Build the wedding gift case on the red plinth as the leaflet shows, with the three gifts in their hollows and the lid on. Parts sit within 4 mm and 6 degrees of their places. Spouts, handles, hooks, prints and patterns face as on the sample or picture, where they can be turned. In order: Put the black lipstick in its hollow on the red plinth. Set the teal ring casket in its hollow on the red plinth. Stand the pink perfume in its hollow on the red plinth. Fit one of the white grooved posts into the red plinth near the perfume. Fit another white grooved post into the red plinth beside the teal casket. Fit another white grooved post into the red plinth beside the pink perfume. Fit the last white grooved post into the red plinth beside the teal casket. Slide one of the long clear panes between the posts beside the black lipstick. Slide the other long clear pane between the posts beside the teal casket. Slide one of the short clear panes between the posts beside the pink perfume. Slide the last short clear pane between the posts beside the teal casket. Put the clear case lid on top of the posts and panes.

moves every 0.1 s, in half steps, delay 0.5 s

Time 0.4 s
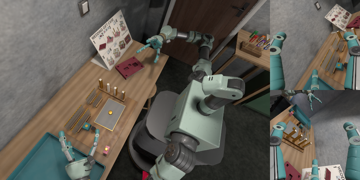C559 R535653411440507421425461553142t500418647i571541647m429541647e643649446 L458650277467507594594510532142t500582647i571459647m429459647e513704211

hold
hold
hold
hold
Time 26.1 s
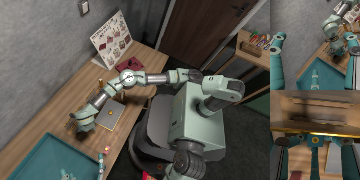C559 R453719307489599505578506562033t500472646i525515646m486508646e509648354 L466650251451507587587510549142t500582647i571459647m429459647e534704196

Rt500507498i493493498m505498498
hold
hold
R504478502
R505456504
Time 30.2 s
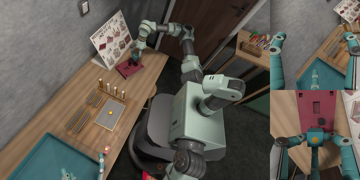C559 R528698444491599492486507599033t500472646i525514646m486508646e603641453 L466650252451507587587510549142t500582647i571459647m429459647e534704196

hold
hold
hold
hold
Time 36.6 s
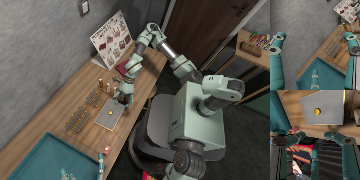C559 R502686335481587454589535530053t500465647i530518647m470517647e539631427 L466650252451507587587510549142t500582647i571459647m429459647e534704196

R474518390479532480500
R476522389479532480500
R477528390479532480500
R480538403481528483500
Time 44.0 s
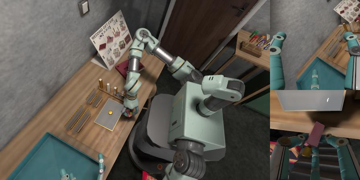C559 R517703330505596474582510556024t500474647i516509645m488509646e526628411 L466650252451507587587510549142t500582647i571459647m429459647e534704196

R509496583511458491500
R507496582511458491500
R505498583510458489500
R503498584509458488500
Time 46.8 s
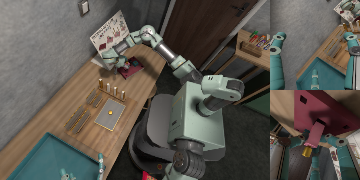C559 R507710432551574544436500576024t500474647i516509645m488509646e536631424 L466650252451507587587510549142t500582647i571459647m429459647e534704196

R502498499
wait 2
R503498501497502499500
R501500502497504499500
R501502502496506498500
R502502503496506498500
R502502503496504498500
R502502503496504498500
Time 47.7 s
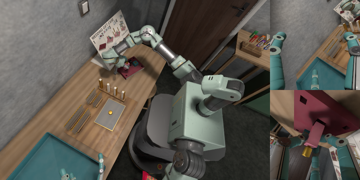C559 R507710431551574544435500576024t500474647i516509645m488509646e536631424 L466650252451507587587510549142t500582647i571459647m429459647e534704196

R503504501
R503506501
R503510501
R503514501
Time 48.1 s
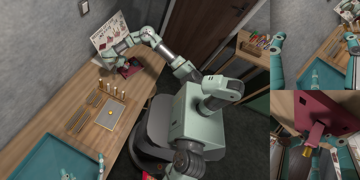C559 R507711432553574540438502578024t500474647i516509645m488509646e535632424 L466650252451507587587510549142t500582647i571459647m429459647e534704196

R503516501
R502514499
R502508499
hold
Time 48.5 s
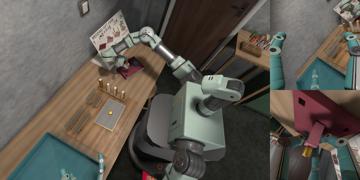C559 R507712432555574538439504579024t500474647i516509645m488509646e535633424 L466650252451507587587510549142t500582647i571459647m429459647e534704196

hold
hold
Rt500507498i500498500m501496499
Rt500499500i500499500m501500500
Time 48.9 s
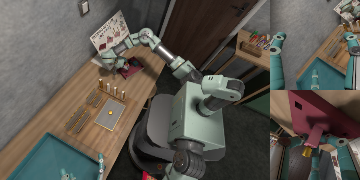C559 R507715432555574538439504579024t500474647i516509645m488509646e534636424 L466650252451507587587510549142t500582647i571459647m429459647e534704196

Rt500498500i501501500m499501500
Rt500497500i503501500m497501500
Rt500497500i504502500m496501500
R503498501t500496499i507503500m490504500
Rt500498499i506504501m490504500
Rt500501500i505503502m491504501
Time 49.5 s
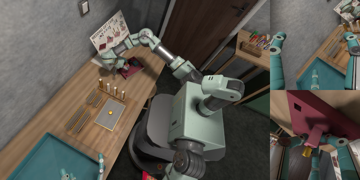C559 R507715432555574538439504579025t500473647i516509645m487510646e534636424 L466650252451507587587510549142t500582647i571459647m429459647e534704196

Rt500502500i504502502
hold
R503488501m499500500
R503470501i501501500
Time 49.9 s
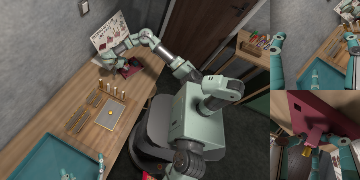C559 R507715432555574538439504579036t500468647i521512645m481512646e534636424 L466650252451507587587510549142t500582647i571459647m429459647e534704196

R503444501
R503420501
R501412490500504504500
R502418471501512513500
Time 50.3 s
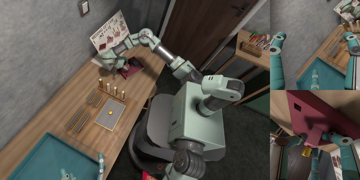C559 R507715432555574538439504579043t500470647i525514647m475515647e534636424 L466650252451507587587510549142t500582647i571459647m429459647e534704196

R503434450503520521500
R502452436504526526500e519482512
R501466427505528527500t500502499i498499499m502499499
R502474425504530530500t500506499i493496498m506496498
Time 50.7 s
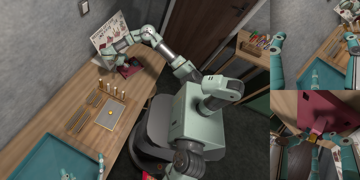C559 R507705432555574538439504579043t500470647i526515647m475515647e536630424 L466650252451507587587510549142t500582647i571459647m429459647e534704196

R502478425502530531500t500501500i498499500m501499500
R502480425501532530500t500503499i495497499m504497499
R502480425500532528500t500501500i500500501m500500501
R502482425499534526500t500504499i496497499m505498499
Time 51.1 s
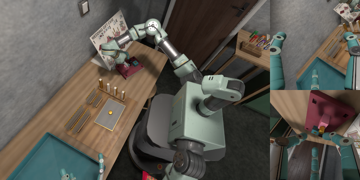C559 R506694422549581533450495586043t500470647i526515647m475515647e540621425 L466650252451507587587510549142t500582647i571459647m429459647e534704196

R502484425497534527500t500500501i500500501m500500501
R502486425497534527500i502501501m498501501
R502488425495534526500t500498501i503502501
R502488425494536525500
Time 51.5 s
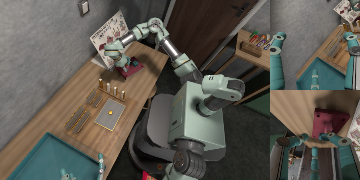C559 R506690408538589526470485594035t500474646i521512646m478512646e543622428 L466650252451507587587510549142t500582647i571459647m429459647e534704196

R502490425494536525500e484534496
R502492425493536523500
R502496425493536523500
R502498425490536522500
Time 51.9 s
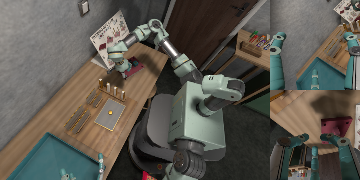C559 R505688393527595519493482598034t500474646i521512647m479512646e543624429 L466650252451507587587510549142t500582647i571459647m429459647e534704196

R501502427489536521500
R502506433490534518500
R502512448492526514500
R503522466494516510500
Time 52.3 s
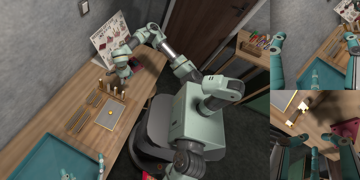C559 R505686378515598510518487598036t500474647i523513647m477513647e540630428 L466650252451507587587510549142t500582647i571459647m429459647e534704196

R502522485496508505500
hold
hold
hold
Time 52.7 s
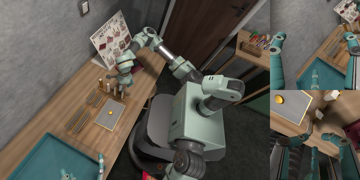C559 R505687365503600502540496592036t500474647i523513647m477513647e536635426 L466650251451507587587510549142t500582647i571459647m429459647e534704196

hold
hold
hold
R502500503
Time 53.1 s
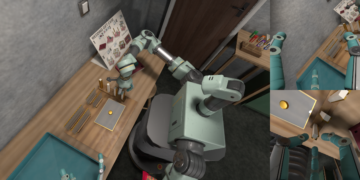C559 R504691361500600500545500589036t500474647i523513647m477513647e534640424 L466650252451507587587510549142t500582647i571459647m429459647e534704196

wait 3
R504508502
R505520501501500502500
R505530501
R504532502
R503528501
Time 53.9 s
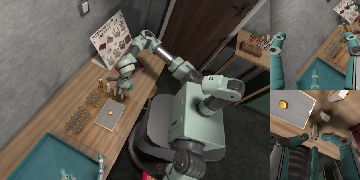C559 R504691362501600500545500589036t500474647i523513647m477513647e534640425 L466650252451507587587510549142t500582647i571459647m429459647e534704196

R503524501
R503514501
hold
hold
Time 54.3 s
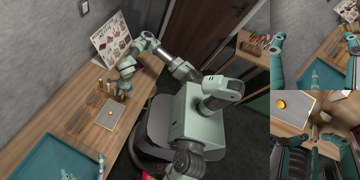C559 R505695362500600500545500589036t500474647i523513647m477513647e534642425 L466650251451507587587510549142t500582647i571459647m429459647e534704196

Rt500504500i496498500m504498500
Rt500505500i495497500
Rt500505500m505497500
Rt500505500i495497500m505497500
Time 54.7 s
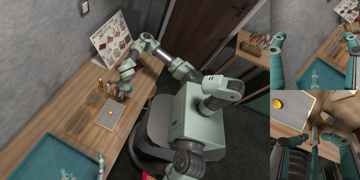C559 R505699362500600501545500589036t500474647i523513647m477513647e534645425 L466650252451507587587510549142t500582647i571459647m429459647e534704196

Rt500505500i495497500m505497500
Rt500505500i495497500m505497500
Rt500505500i495497500m505497500
Rt500501500i498499499m502499499
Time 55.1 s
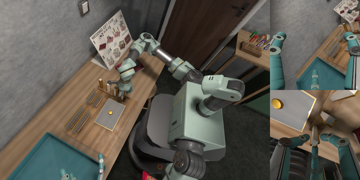C559 R505699362500600500545500589029t500478647i520511647m480511647e534645425 L466650251451507587587510549142t500582647i571459647m429459647e534704196

Rt500504498i493496496m507497496
Rt500507496i488494493m511494493
Rt500510495i486493492m514493492
hold
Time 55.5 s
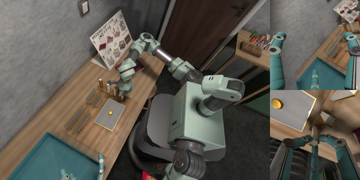C559 R505699362500600500545500589019t500483647i516509647m484509647e534645425 L466650251451507587587510549142t500582647i571459647m429459647e534704196

Rt500508496
Rm513494494
hold
hold
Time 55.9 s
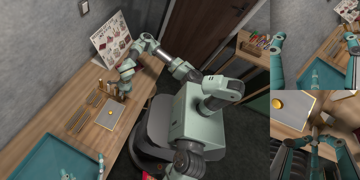C559 R505699362500600500545500589016t500484646i515507647m485508646e534645425 L466650252451507587587510549142t500582647i571459647m429459647e534704196

R501480502
R501464506
R497450527498504501500
R494450552500508500500
